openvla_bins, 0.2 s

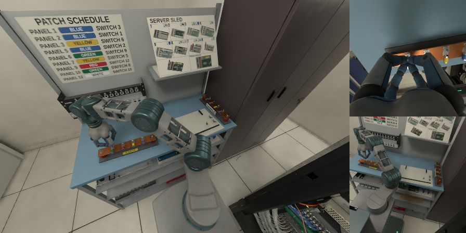R -374 148 664, 0 71 70, 82 41 -41, 8, tips 0 -13 157, 13 0 158, 0 14 157, -13 0 158. Base. Camera 675, 0 -71 -70

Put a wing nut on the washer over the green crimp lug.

128 134 134 128 120 120 0 128 128 128 128 128 128 128 128 128 128 128 128 128 128 128
